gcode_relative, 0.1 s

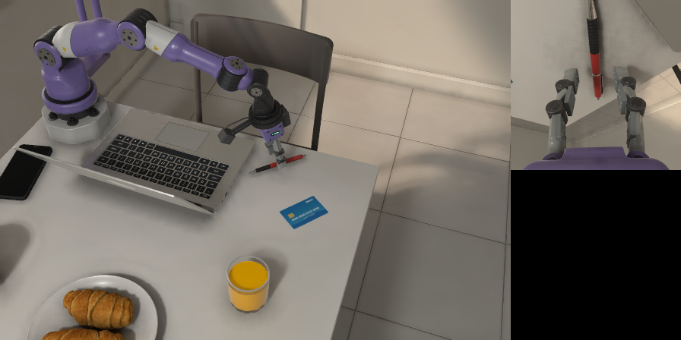R 485 22 32, 16 15 -98, -69 72 0, 36. Camera 733 -826 866, -23 67 -71, 94 34 1

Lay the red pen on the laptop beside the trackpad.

G91 G1 X-0.1 Y0.0 Z-4.8
